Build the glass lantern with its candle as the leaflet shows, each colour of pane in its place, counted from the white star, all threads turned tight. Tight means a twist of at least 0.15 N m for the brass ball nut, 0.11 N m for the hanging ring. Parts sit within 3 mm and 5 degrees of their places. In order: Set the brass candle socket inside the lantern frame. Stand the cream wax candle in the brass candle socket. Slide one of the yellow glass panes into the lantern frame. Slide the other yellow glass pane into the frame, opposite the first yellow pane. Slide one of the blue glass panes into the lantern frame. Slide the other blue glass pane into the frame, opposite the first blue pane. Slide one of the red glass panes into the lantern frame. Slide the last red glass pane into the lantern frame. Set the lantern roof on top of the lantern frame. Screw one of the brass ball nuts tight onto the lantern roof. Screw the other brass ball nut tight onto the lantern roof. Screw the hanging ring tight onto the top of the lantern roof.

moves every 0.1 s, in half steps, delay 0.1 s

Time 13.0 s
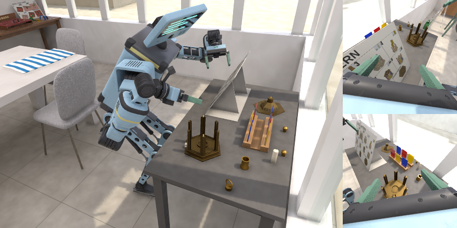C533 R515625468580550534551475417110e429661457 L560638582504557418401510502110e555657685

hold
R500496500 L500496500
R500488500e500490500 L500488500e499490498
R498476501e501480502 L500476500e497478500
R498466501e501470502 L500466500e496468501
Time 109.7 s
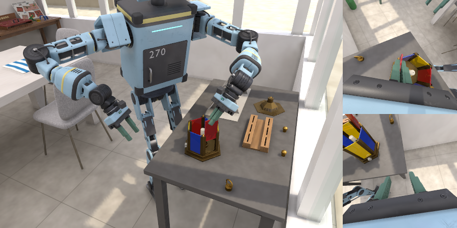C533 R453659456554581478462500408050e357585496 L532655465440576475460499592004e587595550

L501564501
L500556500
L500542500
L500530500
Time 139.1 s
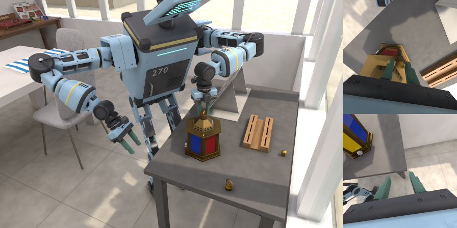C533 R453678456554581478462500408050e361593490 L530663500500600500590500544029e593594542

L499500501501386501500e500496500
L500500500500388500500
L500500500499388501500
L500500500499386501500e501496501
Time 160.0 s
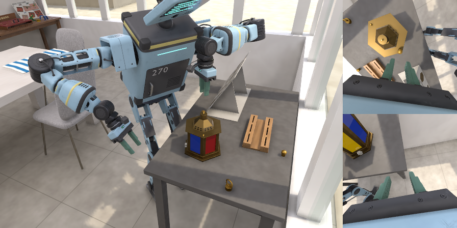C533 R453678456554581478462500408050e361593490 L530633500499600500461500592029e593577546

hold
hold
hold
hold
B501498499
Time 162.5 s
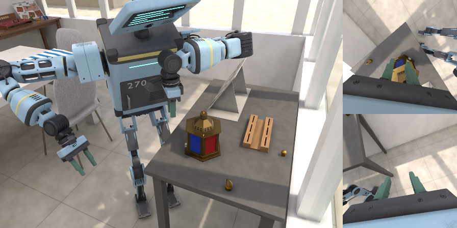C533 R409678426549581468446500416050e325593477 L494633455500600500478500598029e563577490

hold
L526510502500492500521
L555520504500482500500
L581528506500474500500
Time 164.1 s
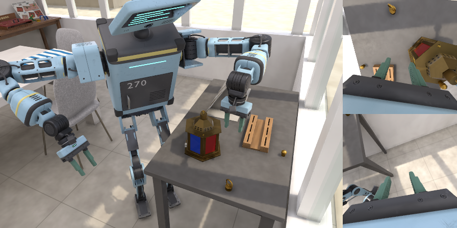C533 R409678426549581468446500416050e325593477 L562659459499600501416499555050e596594527

L595544507498470499500
L594544506498470499500
L595544507500468500500e508514523
L596546505500468500500e505512516
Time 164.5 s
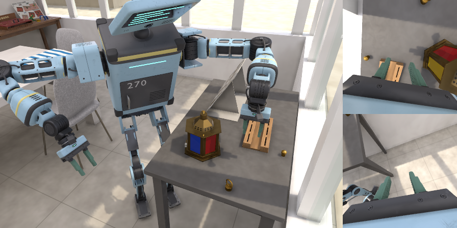C533 R409678426549581468446500416050e325593477 L582669461499600501406499534050e599598534

L596544505498468499500
L595544507501468498500
L595544507501468498500
L594546506500468500500
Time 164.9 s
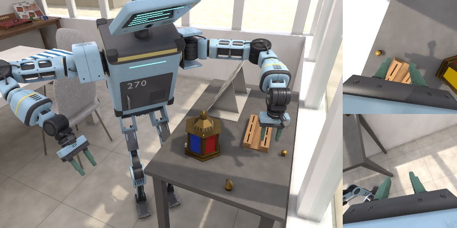C533 R409678426549581468446500416050e325593477 L600677462499600501401499514050e599601535

L589542505498470499500
L569534505498478499500
L546522502498484499500
L523510500
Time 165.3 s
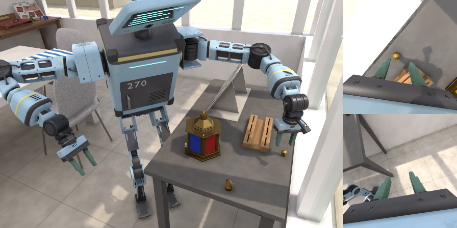C533 R409678426549581468446500416050e325593477 L618686463499600501400499493050e598606533

hold
L500500500
hold
L500504500
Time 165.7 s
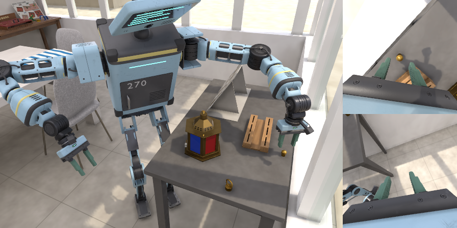C533 R409678426549581468446500416050e325593477 L619686463499600500400499492050e598607532

L499516502
L498532503
L499540502
L500540500
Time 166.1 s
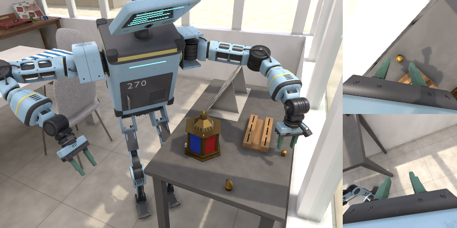C533 R409678426549581468446500416050e325593477 L619691463499600501400499492050e598608532

L500536500
L499528502
L500514500
L500504500e499496494
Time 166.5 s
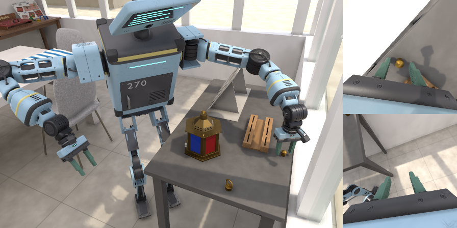C533 R409678426549581468446500416050e325593477 L619698463499600500400499492050e597612530

hold
L500500500500500500461
hold
hold
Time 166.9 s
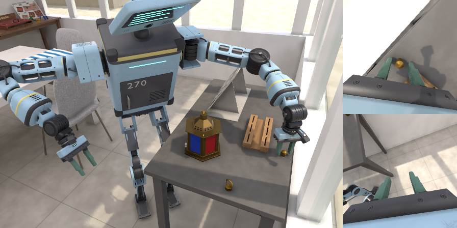C533 R409678426549581468446500416050e325593477 L619698463499600500400499492029e597611530

hold
hold
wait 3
L500472500
L496442499500496500500
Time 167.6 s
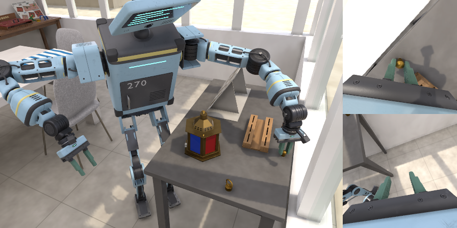C533 R409678426549581468446500416050e325593477 L619698463499600501400499492022e597610530

L478418499500486500500
L456410499502476501500
L446404499502472501500
L441404498502470501500
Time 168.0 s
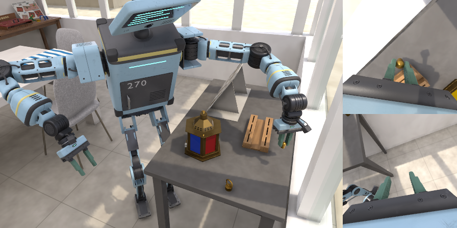C533 R409678426549581468446500416050e325593477 L613680463500600500402500480022e599602536

L438406499500468500500e504460515
L436408499500466500500e501462508
L426418499502466501500e499468502
L412432496502466501500e496470495
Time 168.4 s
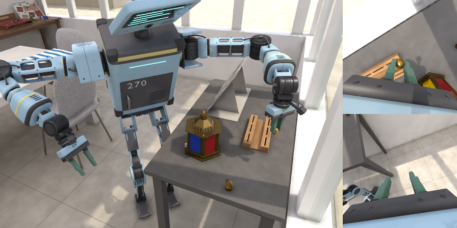C533 R409678426549581468446500416050e325593477 L599660463500600500410500457022e600595539

L401456495502466501500
L392478496502466501500
L387494497502466501500
L388498496499468502500
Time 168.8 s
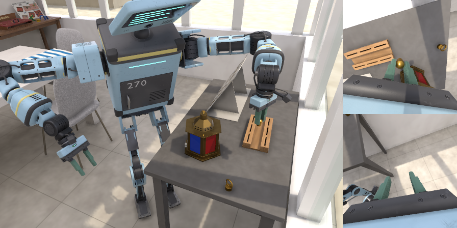C533 R409678426549581468446500416050e325593477 L578652462500600501423501436022e598591535

L388500496499468502500
L387500497502468501500e480484447
L387500497502468501500e475482441
L388500496500468500500e471486438
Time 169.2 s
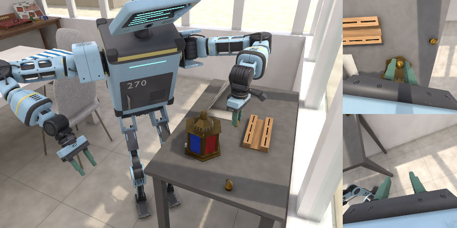C533 R410678426549581468446500416050e325593477 L554652462500600501440501420022e594588524

L387500497499468502500e465490433
L392500496499470502500e463484437
L418510498500478500500
L448520499500486500500
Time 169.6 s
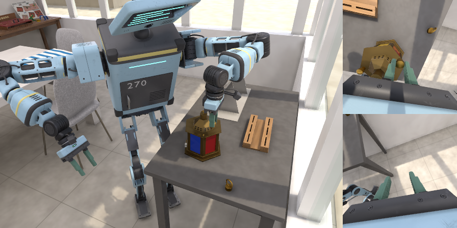C533 R409678426549581468446500416050e325593477 L531652461500600501459501409022e587586511

L476518499500492503500
hold
hold
hold
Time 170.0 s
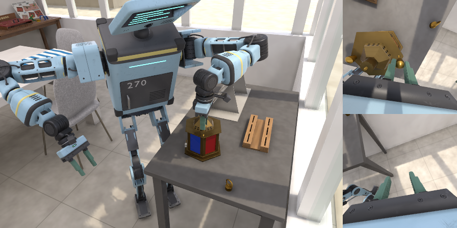C533 R410678426549581468446500416050e325593477 L526655461499600501464501407022e586587509

L500516503
L498530506
L498532506
L499526502
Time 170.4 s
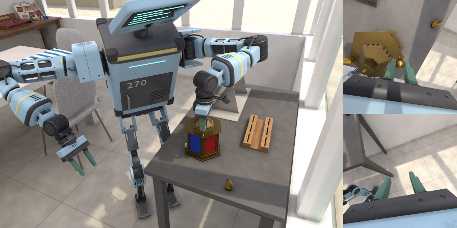C533 R409678426549581468446500416050e325593477 L526659462499600501464501407022e586589508

L500522500
L500518500
L500510500
L498504499498500499500
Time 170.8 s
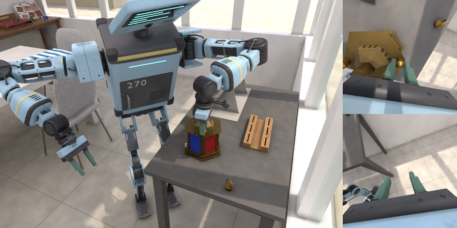C533 R409678426549581468446500416050e325593477 L526662462500600501464501407022e586591508

hold
hold
L498504499500546500500
L498504499500590500500
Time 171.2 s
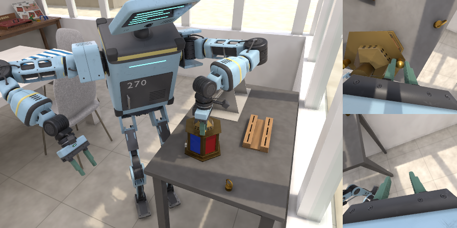C533 R409678426549581468446500416050e325593477 L526662462500600501461501408022e586591508

L498504499500606500500e502498501
L498504499500608500500
L498504499500608500500
L498504499500608500500
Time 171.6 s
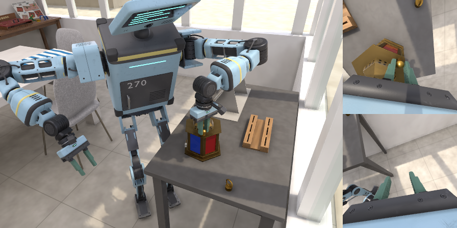C533 R409678426549581468446500416050e325593477 L526663462500600501412501453022e586591508

L498504499500610500500e500502500
L498506499501610498500
L498506499501608498500
L498504499502608501500e500502500
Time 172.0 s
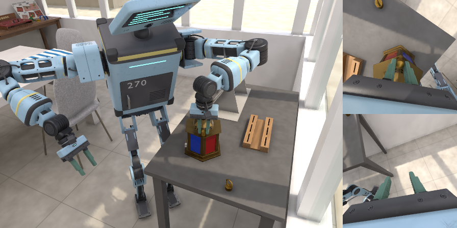C533 R409678426549581468446500416050e325593477 L526663462501600501408500539022e586592508

L498504499502610501500
L498504499500610500500
L498504499500608500500
L498504499500608500500e500500500
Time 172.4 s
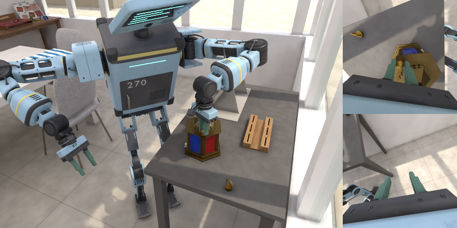C533 R409678426549581468446500416050e325594477 L526663462500600501463499593022e586593508

L498506499500610500500
L497506500501610498500
L497506500501608498500
L497506500502608501500e498502496
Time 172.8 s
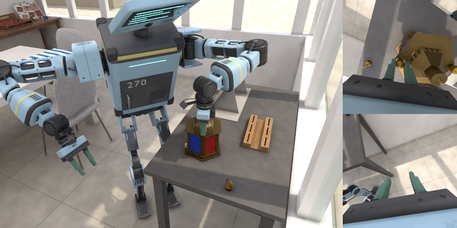C533 R409678426549581468446500416050e325594477 L526663462501600500541499591022e586593508

L497506500502610501500
L497506500500610500500
L497506500500608500500e498500499
L497506500501608498500
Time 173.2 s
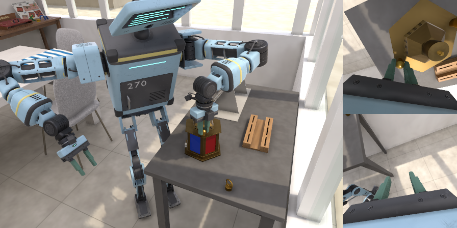C533 R409678426549581468446500416050e325593477 L526663462500600500590500544022e586593508

L497506500501608498500
L497506500503608500500
L497506500502610501500e500502500
L497506500500602500500
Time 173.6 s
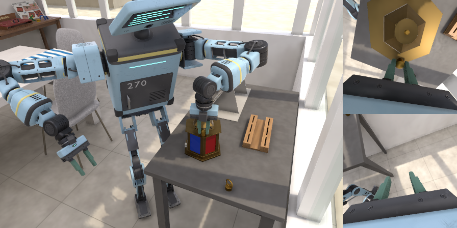C533 R409678426549581468446500416050e325593477 L526663462500600501591500458022e586593508

L498504499500566500500
hold
hold
hold
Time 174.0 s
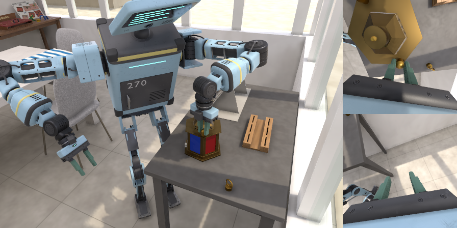C533 R409678426549581468446500416050e325593477 L526663462500600500568500427022e586593508

L500500500
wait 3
L500500500500500500510
L500500500500500500507
hold
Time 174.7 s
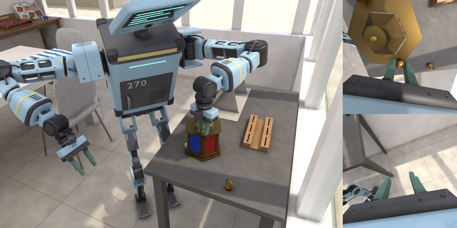C533 R409678426549581468446500416050e325593477 L526663462500600500568500427029e586593508

hold
L500502500500484500500
L500504500500440500500
L500504500500404500500
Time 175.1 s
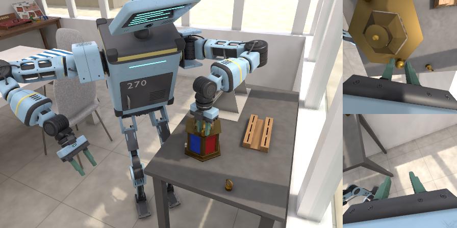C533 R409678426549581468446500416050e325593477 L526663462500600501581500441029e586594508

L500502500500390500500e500496500
L499500502499388502500
L497500500499386502500
L500500500500386500500e502496501
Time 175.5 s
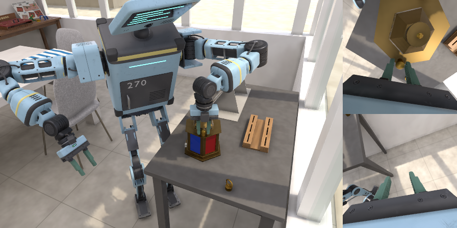C533 R409678426549581468446500416050e325593477 L526663462500600500600500509029e586593508

L501500498500386500500
L500500500499388502500
L499500502499388502500e502500501
L500500500500386500500
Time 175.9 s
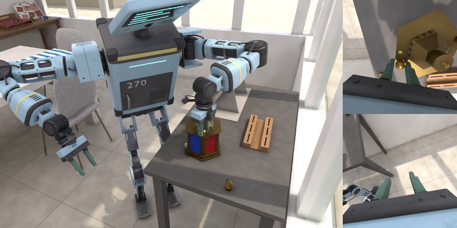C533 R409678426549581468446500416050e325593477 L526663462500600501551500586029e586593508

L500500500500386500500
L500500500499388502500e500496503
L500500500499388502500
L500500500500386500500
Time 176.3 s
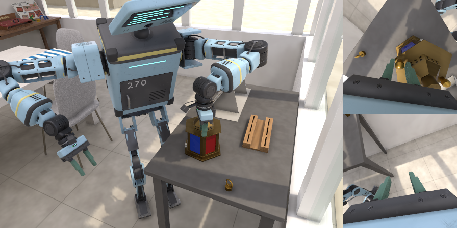C533 R409678426549581468446500416050e325593477 L526663462500600500471500596029e586593508

L500502500500386500500e500500497
L500498500500388500500
L500498500500388500500
L500498500500386500500e498494499
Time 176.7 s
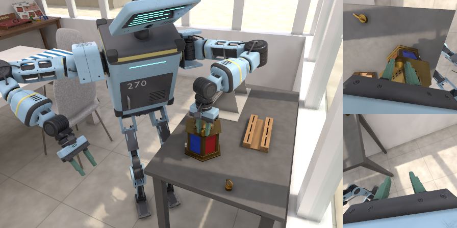C533 R409678426549581468446500416050e325593477 L526663462500600501409500542029e586593508

L500502500500386500500
L500500500498388499500
L500500500498388499500e498496499
L500500500499386502500
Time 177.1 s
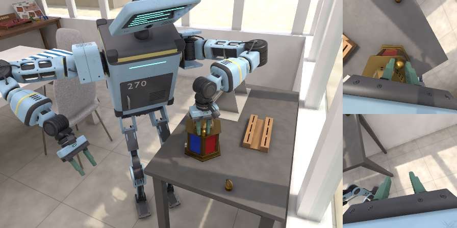C533 R409678426549581468446500416050e325593477 L526663462500600501404501471029e586593508

L500500500499386502500
L500500500500388500500e498498499
L500500500500388500500
L500500500500386500500
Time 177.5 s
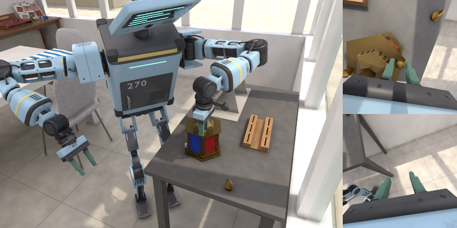C533 R410678426549581468446500416050e325593477 L526663462500600501458501409029e586592508

L500502500500386500500e500496500
L500498500500404500500
L500498500500448500500
hold
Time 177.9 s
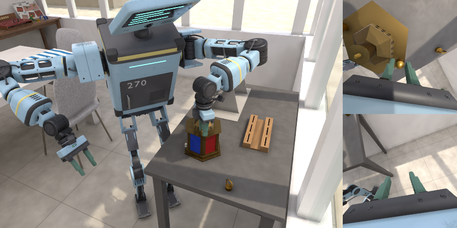C533 R409678426549581468446500416050e325593477 L526663462500600501529501404029e586592508

hold
L500500500499500502482
hold
L500500500500500500500
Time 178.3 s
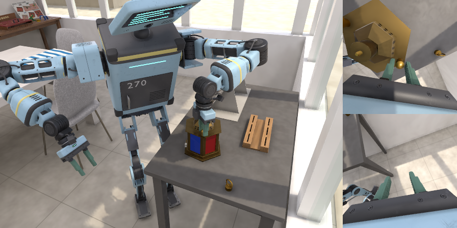C533 R409678426549581468446500416050e325593477 L526663462500600501532501405023e586592508

hold
L500500500500518500500
L500500500500560500500
L500500500500596500500e498498499
